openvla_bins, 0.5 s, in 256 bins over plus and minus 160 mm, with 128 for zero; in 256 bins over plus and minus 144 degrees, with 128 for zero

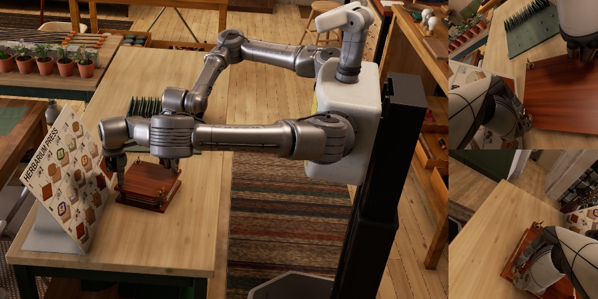R -167 56 1746, 4 68 73, -28 71 -64, 7, tips 15 32 136, 22 64 136, 7 48 75, -11 44 67. L -335 101 1659, 1 94 34, 29 32 -90, 0, tips 17 -43 133, 16 -70 136, 7 -49 68, -11 -47 60. Base. Camera 1107, 6 -83 -55

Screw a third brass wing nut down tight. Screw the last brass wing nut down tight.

129 126 127 129 118 122 29 127 119 129 128 138 129 128 128 132 128 127 133 128 126 127 128 119 122 4 129 136 130 126 112 133 128 128 128 128 128 128 128 128 128
